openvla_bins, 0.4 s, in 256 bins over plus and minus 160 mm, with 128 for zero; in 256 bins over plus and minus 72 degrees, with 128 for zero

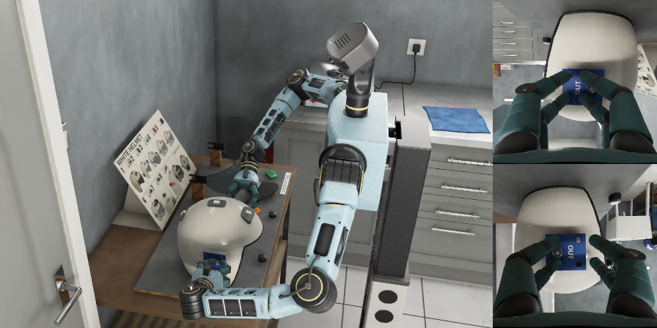R -19 145 1779, -20 86 -48, 97 12 -19, 36, tips 19 -26 131, 19 26 131, -19 30 132, -19 -29 131. L -85 299 1530, 21 -19 96, -98 -12 18, 11, tips 19 14 131, 19 -14 131, -19 -15 132, -19 14 132. Base. Camera 1189, 1 -85 -52

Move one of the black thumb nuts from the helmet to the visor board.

140 122 138 111 149 115 84 128 128 128 128 128 128 128 118 127 128 137 128 121 129 105 128 128 128 27 128 128 128 128 128 128 128 128 128 128 127 126 128 128 128
